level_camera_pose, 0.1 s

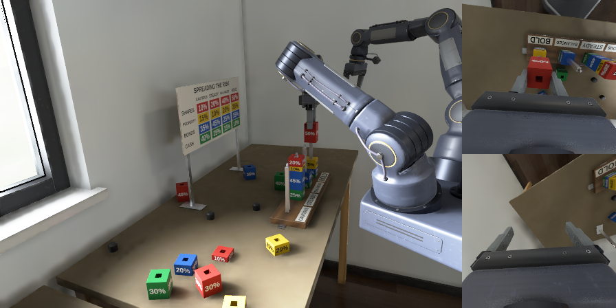R 528 169 1436, -11 99 13, -76 0 -65, 110. L 294 262 1204, 1 100 0, -43 1 -90, 44. Base. Camera 493, -2 29 96, 100 6 0
R632542609489599513424500435110 L574565551501600500457501410044 B500500500

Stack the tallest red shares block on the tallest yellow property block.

R632542609489598513424500435110 L574568551500600500457501410033
